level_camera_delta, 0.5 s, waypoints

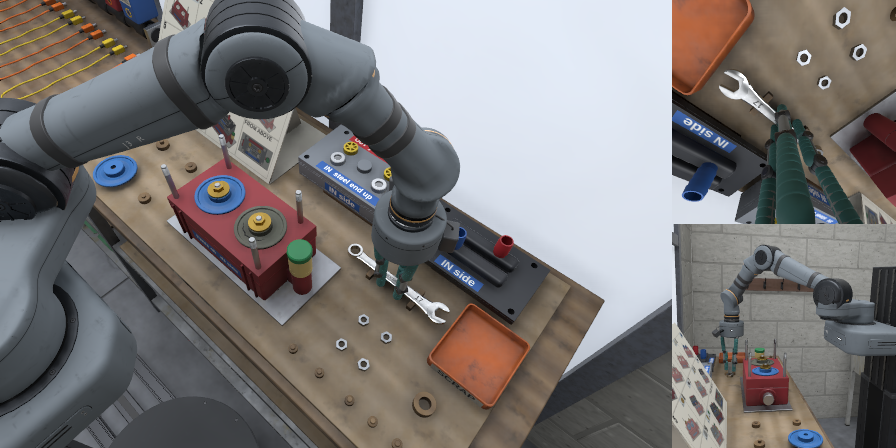R 116 677 367, 1 100 0, -68 1 -73, 27. Base. Camera 1560, 2 81 59, 100 -2 0

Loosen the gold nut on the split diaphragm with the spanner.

R500499500500500500516 B500500500
